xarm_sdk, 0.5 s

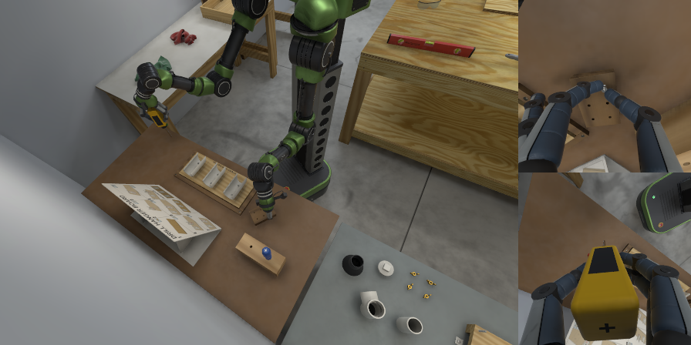R 664 -140 1094, -1 0 -100, -92 39 1, 35, tips 0 -26 144, 12 27 146, -12 27 146. L 432 454 892, 0 0 -100, 33 94 0, 41, tips 0 9 145, 12 -10 147, -12 -90 139. Base. Camera 565 839 1907, -16 -49 -86, -87 49 -11
right.set_servo_cartesian([664.1, -139.9, 1093.5, 179.3, -0.4, -113.1])
right.set_gripper_position(238)
right.move_thumb(0.0, -25.7, 144.2)
right.move_index(11.5, 26.5, 145.8)
right.move_middle(-11.5, 26.8, 146.4)
left.set_servo_cartesian([432.4, 453.6, 891.9, -179.9, 0.1, 160.8])
left.set_gripper_position(279)
left.move_thumb(0.0, 8.5, 145.0)
left.move_index(11.5, -10.3, 147.2)
left.move_middle(-11.5, -89.6, 138.7)
base.move(0.0, 0.0, 0.0)

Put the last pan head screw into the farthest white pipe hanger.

right.set_servo_cartesian([664.0, -139.8, 1094.6, 179.3, -0.4, -113.1])
right.set_gripper_position(136)
right.move_thumb(0.0, 5.9, 130.9)
right.move_index(11.5, -2.2, 135.1)
right.move_middle(-11.5, -1.3, 136.4)
left.set_servo_cartesian([437.7, 445.3, 914.9, -179.8, 0.1, 160.6])
left.set_gripper_position(178)
left.move_thumb(0.0, 6.5, 144.4)
left.move_index(11.5, -5.2, 145.1)
left.move_middle(-11.5, -89.5, 139.3)
